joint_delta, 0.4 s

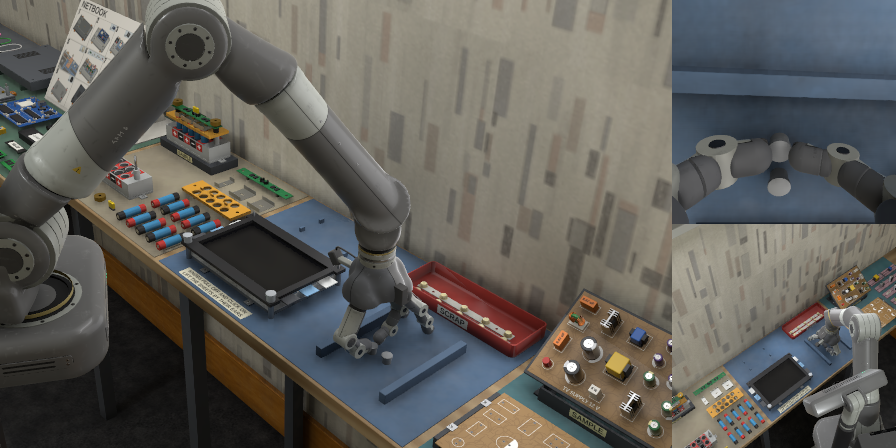R joints 10 35 9 108 -17 42 -37, 593 -21 15, 3 2 -100, 88 47 4, 11, tips 0 -21 158, 30 105 171, 0 13 160, -30 105 171. Torso joints 696. Base. Camera 222 -1080 899, 23 83 -50, 97 -25 3

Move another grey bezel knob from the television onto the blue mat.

R499501499501500496502504t500497500i500500500m500503500r500500500 B500500500
